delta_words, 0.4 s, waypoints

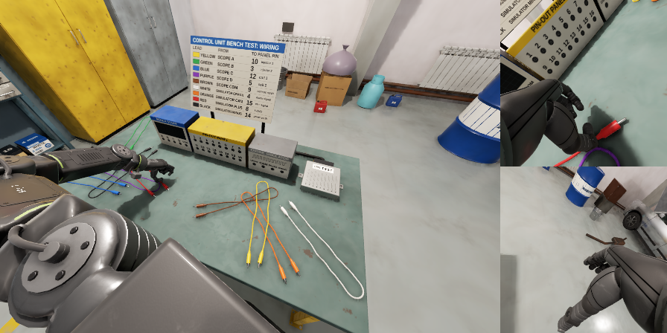R 587 417 -89, -2 100 5, 90 0 43, 81, tips 13 -10 103, 18 89 104, 3 90 105, -11 90 102, -24 88 86. L -360 575 487, 5 100 -4, -66 0 -75, 13, tips 14 -22 90, 14 -58 92, 5 -37 63, -8 -34 56, -18 -32 50. Base. Head 35 46. Camera 604, 0 72 69, 100 0 0

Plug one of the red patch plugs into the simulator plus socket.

R right 0t500500500i500500500r500500500 L left 4 down 23 near 26 ccw 1t501500500i499500499m500500500r500501500l500500500 B500500500 E499500
